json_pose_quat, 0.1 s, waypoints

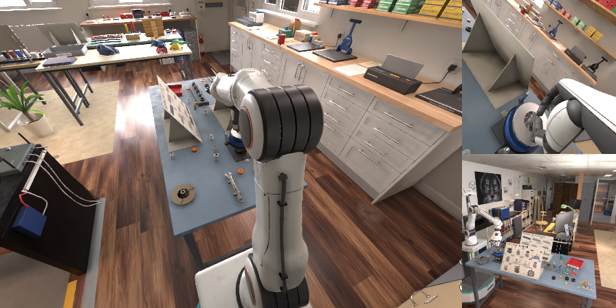R 656 -196 158, 1 0 -100, 37 -93 1, 0, tips 25 53 155, 26 80 158, 10 64 90, -14 61 80, -31 59 73. Base. Head -22 45. Camera 17 125 689, 66 -27 -71, -37 -93 0
{"arm": {"position": [0.656, -0.196, 0.158], "rotation": [0.002, 0.982, 0.188, 0.006], "gripper": 0.000, "thumb": [0.025, 0.053, 0.155], "index": [0.026, 0.080, 0.158], "middle": [0.010, 0.064, 0.090], "ring": [-0.014, 0.061, 0.080], "little": [-0.031, 0.059, 0.073]}, "base": [0.000, 0.000, 0.000], "head": [-0.384, 0.782]}

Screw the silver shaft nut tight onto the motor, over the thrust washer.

{"arm": {"position": [0.655, -0.191, 0.157], "rotation": [0.005, 0.996, -0.090, 0.001], "thumb": [0.026, 0.059, 0.152], "index": [0.027, 0.071, 0.153], "ring": [-0.014, 0.060, 0.081], "little": [-0.030, 0.059, 0.072]}}
